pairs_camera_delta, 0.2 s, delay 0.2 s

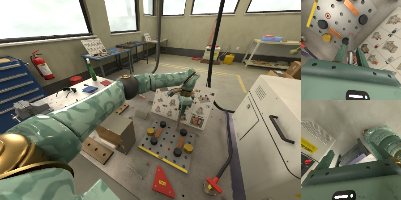R 505 400 61, -1 80 60, -85 31 -43, 110. L 181 64 591, -1 80 60, 3 -60 80, 34. Base. Head 33 37. Camera 608, 0 -80 -60

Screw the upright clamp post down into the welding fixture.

R: position x=+0 y=+0 z=+0 | L: position x=+0 y=+1 z=+0 rotation rx=+0.0 ry=+20.7 rz=+15.6 grip=-26
